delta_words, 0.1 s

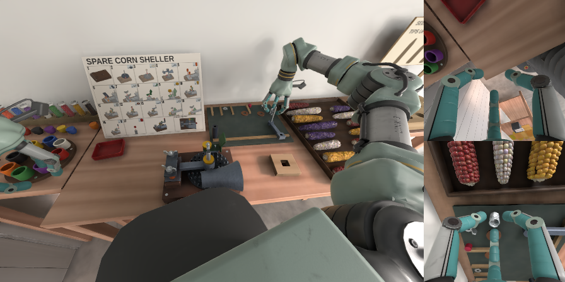R 294 395 573, 0 100 0, -43 0 -90, 34, tips 0 -25 147, 22 13 147, -21 12 146. L -386 282 163, -1 100 0, 99 1 11, 45, tips 0 30 146, 27 -15 147, -26 -16 146. Base. Head -22 47. Camera 430, 0 73 68, 100 0 0

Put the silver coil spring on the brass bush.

R down 5 tipaway 0 close 1i500500500m500500500 L right 0 open 1t500500500i500500500m500500500 B500500500
